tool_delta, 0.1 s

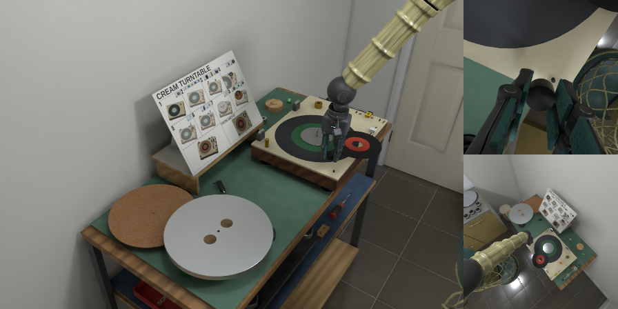R 320 868 1156, -1 100 0, 89 1 -45, 27. Base. Camera 1042, -1 60 80, 100 1 0

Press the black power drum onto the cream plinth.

R510520511499500500473 B500500500
